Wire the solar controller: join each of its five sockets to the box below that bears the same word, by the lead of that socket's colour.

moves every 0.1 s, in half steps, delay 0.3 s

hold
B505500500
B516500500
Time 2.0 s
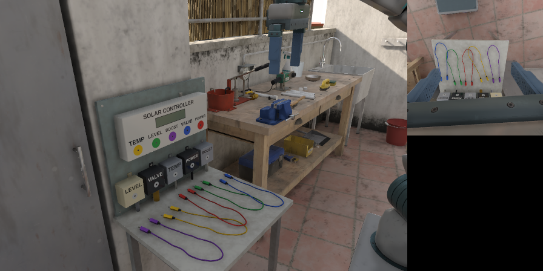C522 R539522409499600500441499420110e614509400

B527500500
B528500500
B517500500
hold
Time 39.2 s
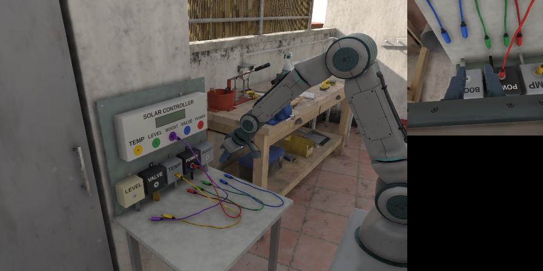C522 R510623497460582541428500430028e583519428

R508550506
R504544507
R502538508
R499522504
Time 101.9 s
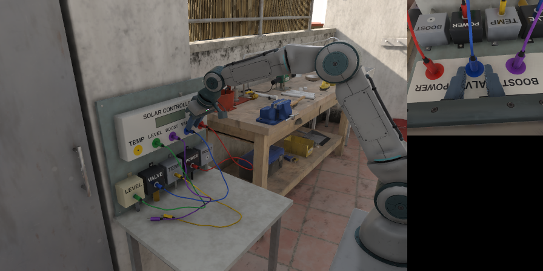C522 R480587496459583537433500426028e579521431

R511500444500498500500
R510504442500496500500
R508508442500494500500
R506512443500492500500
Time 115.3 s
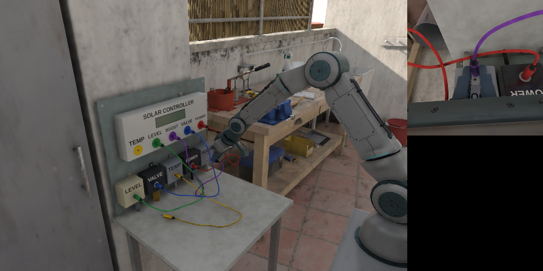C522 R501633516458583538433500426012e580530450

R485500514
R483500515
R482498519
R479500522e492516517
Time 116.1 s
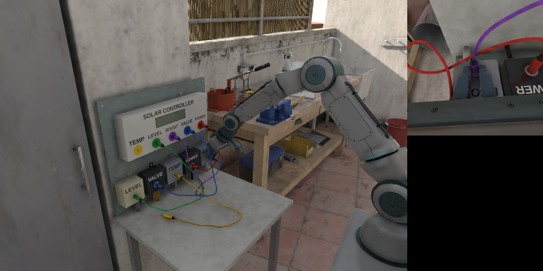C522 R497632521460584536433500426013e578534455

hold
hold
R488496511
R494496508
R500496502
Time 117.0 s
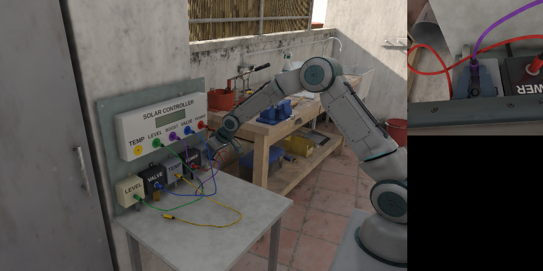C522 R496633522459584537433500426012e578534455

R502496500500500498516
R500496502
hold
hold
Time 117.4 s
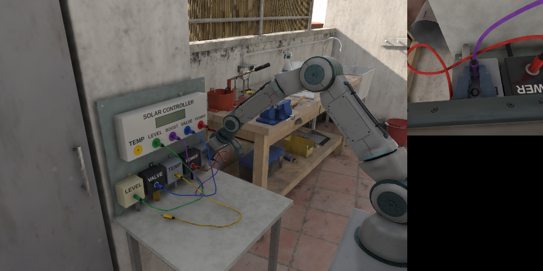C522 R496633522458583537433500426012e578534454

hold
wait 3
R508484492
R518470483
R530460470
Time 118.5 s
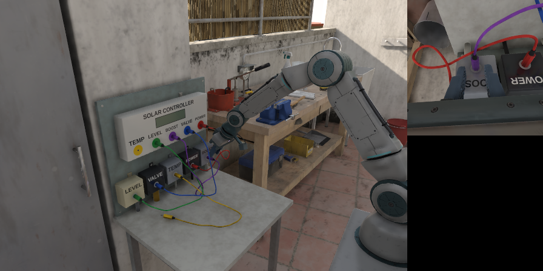C522 R501626517459583537433500426028e582529451

R530478449500498500500
R526478446500496500500
R519480446500494500500
R513480447
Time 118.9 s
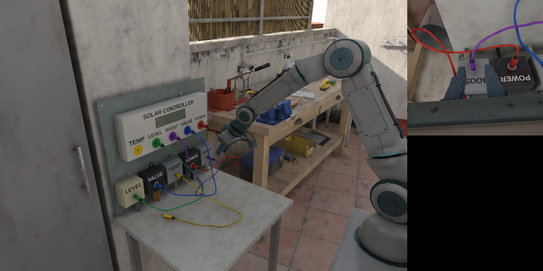C522 R507621509459583537433500426028e589522442

R507480447500494500500
R501482446500494500500
R494484444500492500500
R486486444500492500500
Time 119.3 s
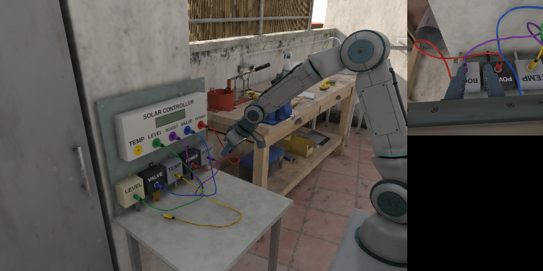C522 R512616498457583536435500424028e595516433

R482488445500492500500
R479492448500492500500
R475494451500492500500
R469496452498492500500
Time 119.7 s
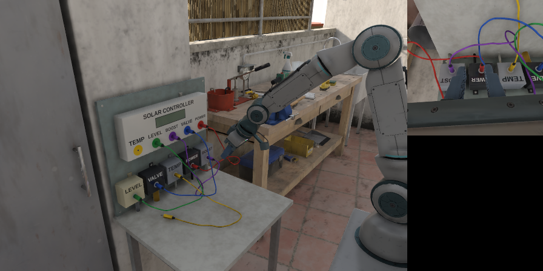C522 R510612484455583534440500420028e598513426

R464498454498490500500
R462500454500490500500
R458502455500490500500
R457504459500492502500
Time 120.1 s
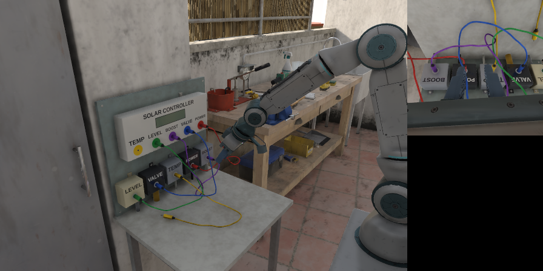C522 R504611474453583531445500416028e597513422

R458506465500492502500
R456510466500492500500
R452514465500492500500
R450516467500492502500
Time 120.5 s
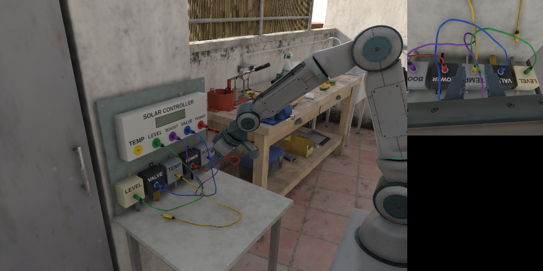C522 R497611465451582528450500413028e593514421

R451518471500492502500
R454520474500492500500
R455522476500492500500
R453526479500494500500
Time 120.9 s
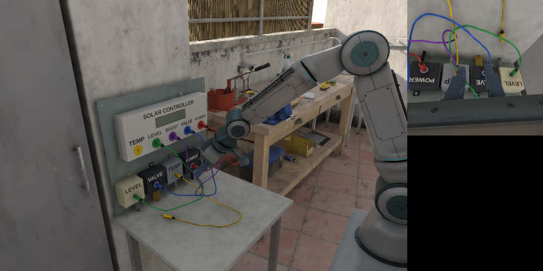C522 R486614457449582525456500410028e586516422

R452532481500494502500
R452536483500494502500
R457538486500494500500
R461538491500494500500
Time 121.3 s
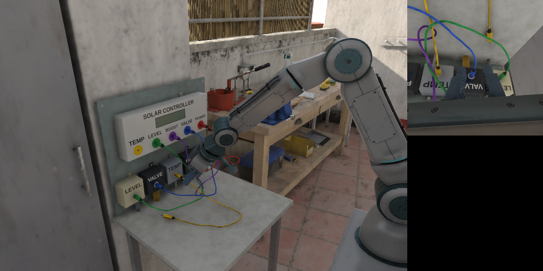C522 R476620452448582522461500408028e578520422

R464542495
R464550497
R463558501500498502500
R468554504
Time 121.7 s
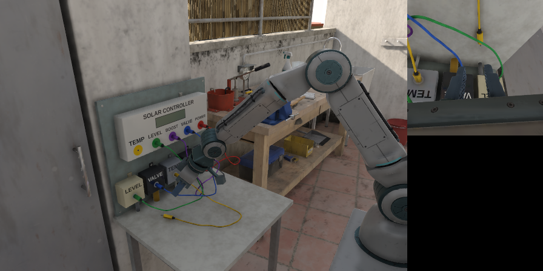C522 R466628450447582520465500406028e568526423

R479540505
R490518501500500500500
R498506500
hold
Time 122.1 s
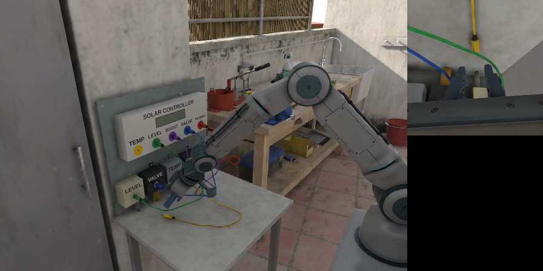C522 R459640450446582520466500406028e558534424

hold
R493508506
R484516510
R484526510
R491530504
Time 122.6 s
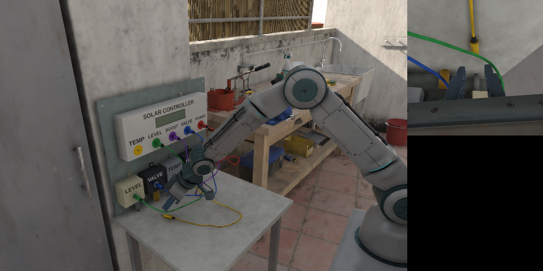C522 R459641450446582520466500406028e555535424

R500530498
R505530495
R511528493
R511522495
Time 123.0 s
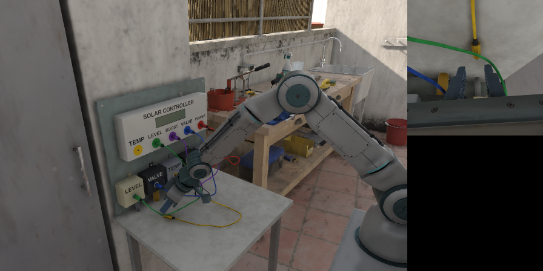C522 R456646451446582520466500406028e552539425

R509516496
hold
R504506501500500498472
hold
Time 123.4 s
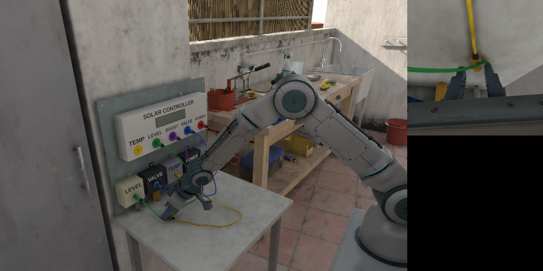C522 R457651450445581520466500406029e549541422

hold
hold
hold
hold
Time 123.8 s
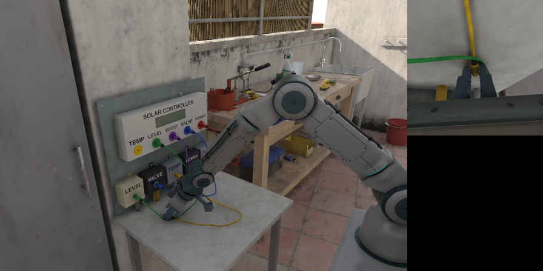C522 R457652450446582519465499406013e549541422

R498482500
R497464503
R497450503502504500500
R496448501500506500500e521478501
R493446498500508500500e521478501
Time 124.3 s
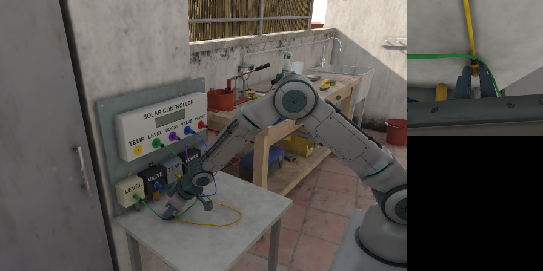C522 R457651450446582519465500406013e550541422

R494446500500510500500
R493446498500512500500
R495448497500512498500
R494448500500512498500
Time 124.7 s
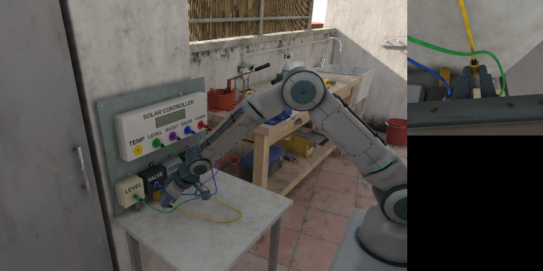C522 R456639450447582522461500408013e554536423

R493448498500512500500
R491448498500514500500
R491448498500514500500
R492448500500514500500
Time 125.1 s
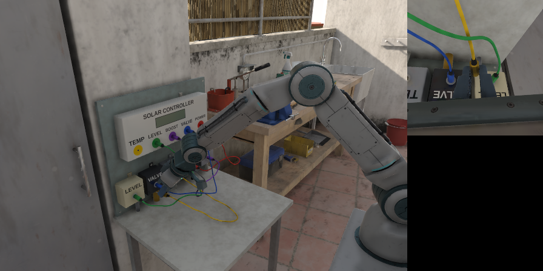C522 R455628450450583526453500412013e557533420

R492448500500512500500
R490448502500512500500
R489448505500512498500
R484450504500512498500
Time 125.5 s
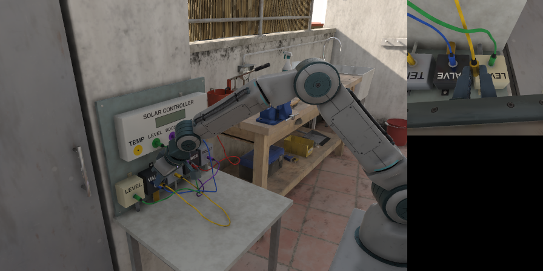C522 R453618449453583531445500416013e559531417

R483452504500512500500
R484454510500510500500
R483454513500506500500
R481458515500504500500
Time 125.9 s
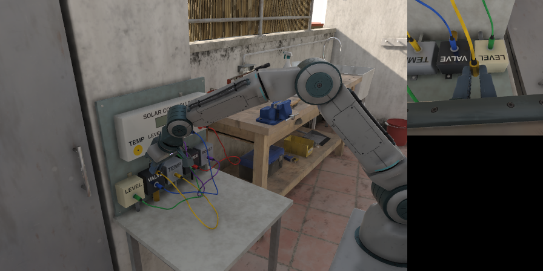C522 R450606450457583535437500422013e559530416

R483468515
R490480509
hold
hold
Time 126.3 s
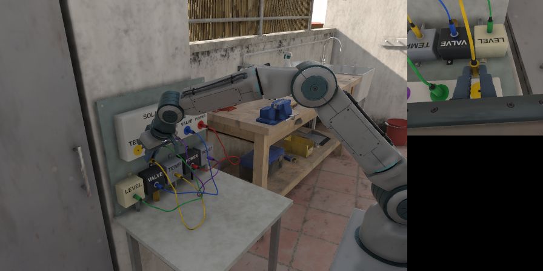C522 R447597453458583537434500425013e557532416

hold
R494492501
R488486503
R485488506
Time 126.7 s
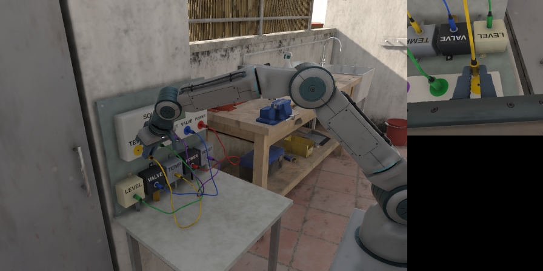C522 R446595453458583537434500425013e556533417

R487492507
R490496509
R488498509
R486500512
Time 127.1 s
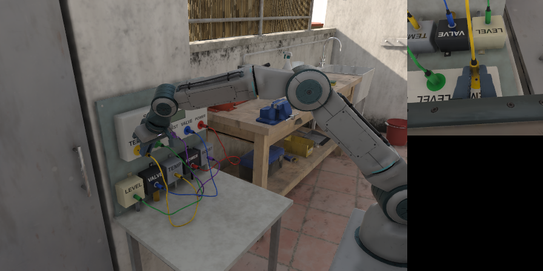C522 R443593454458583537434500425012e555535417

R485500514
R484500517
R480500519
R476500520
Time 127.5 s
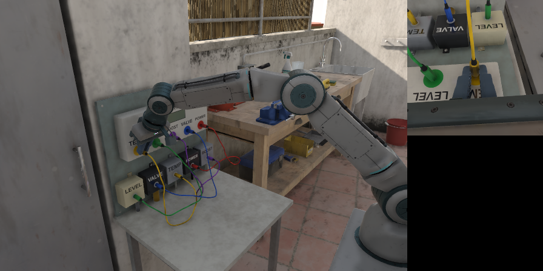C522 R441593456459583537434500425013e552537419

R473500523
R476500520
R478500520
hold
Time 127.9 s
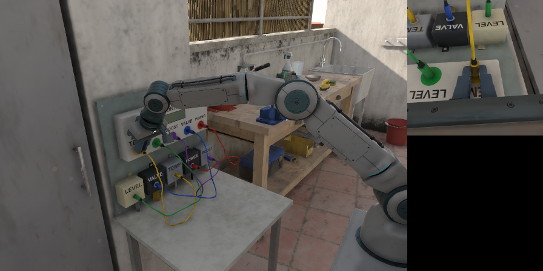C522 R439593458460585536434501425013e549541420

R480500519
hold
hold
R487498514
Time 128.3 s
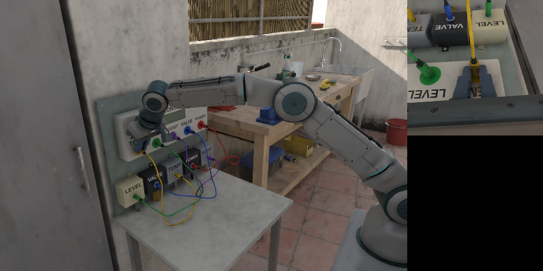C522 R439593458461585535434501425013e548543421

R494498508
R499498502
R503498497
R505498497
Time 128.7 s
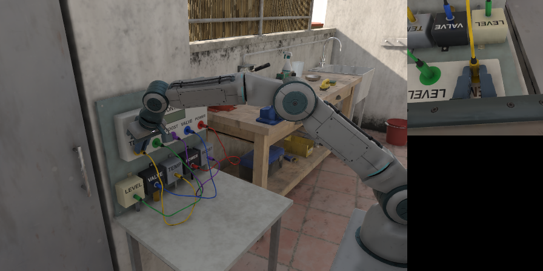C522 R439593458460585535434500425012e548542421

hold
R505498497
hold
R503498497500500498516
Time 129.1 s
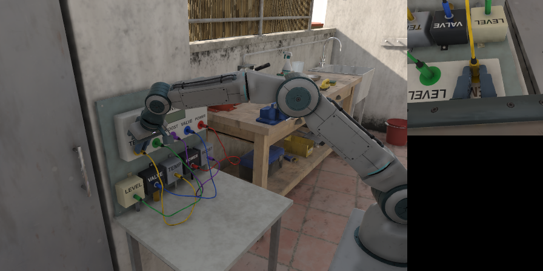C522 R439593458458583537434500425012e550539420

R501498498
R500498500
R499502502
hold
R501500504
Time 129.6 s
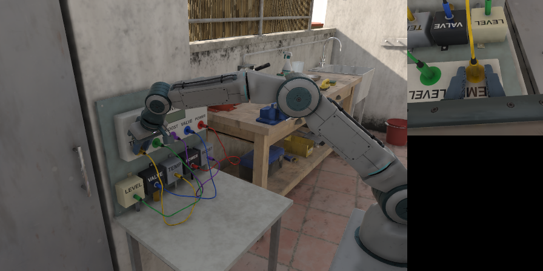C522 R439592458458583536434500425028e550539420

hold
R502498500
R508486492
R515472486
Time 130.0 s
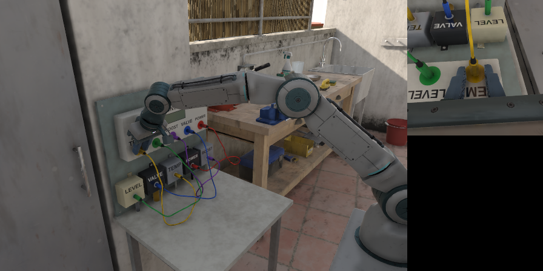C522 R439593458458583536434500425028e550540420

R526462479
R530460474
R533466469
R533476469500502500500
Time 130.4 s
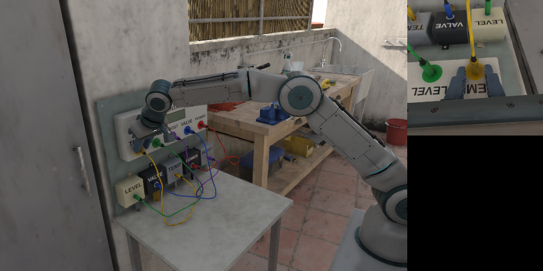C522 R441590456459583536434500425028e552538419

R535482468
R535484468500500500500
R535488468
R535492468
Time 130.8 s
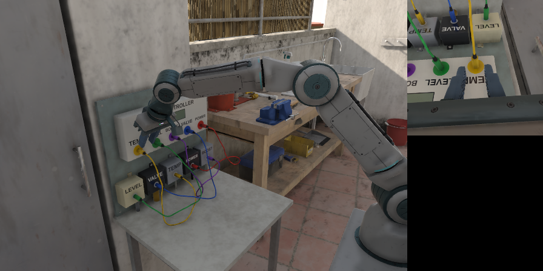C522 R447583450458583537434500425028e559531415

R535494468
R538494470
R537498468
R535502466
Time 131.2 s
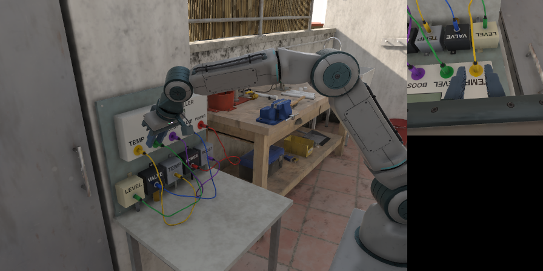C522 R455580443458583537434500425028e567524412

R535506468
R535506468
R535506468
R535508466
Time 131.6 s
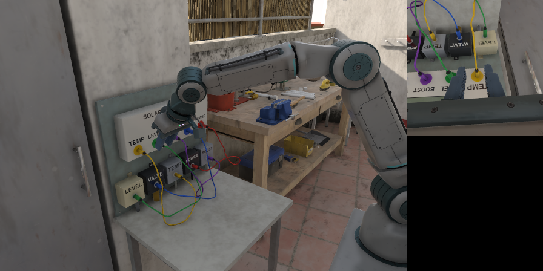C522 R462580438458583537434500425028e574520408

R535508468
R535506468
R532504471500500500500
R525502477
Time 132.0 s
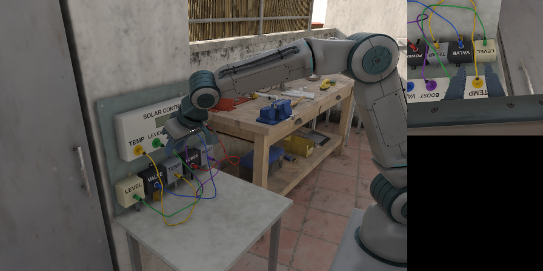C522 R469581431458583537434500425028e581516406

R515502486
hold
hold
hold
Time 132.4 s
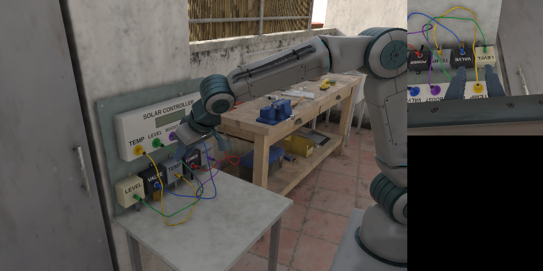C522 R477582424458583537434500425028e587514404

hold
hold
hold
hold
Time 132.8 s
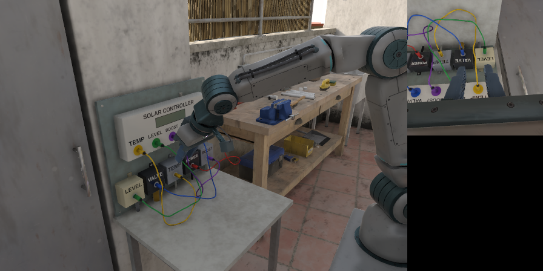C522 R477583423458583537434500425028e588513404

hold
hold
hold
hold
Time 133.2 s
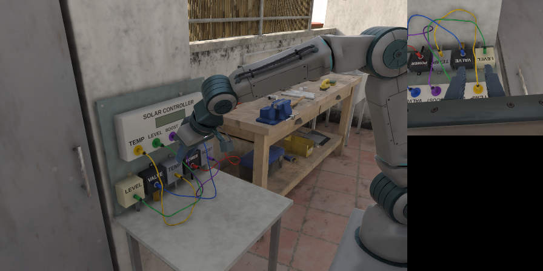C522 R477583423458583537434500425028e588513404

done
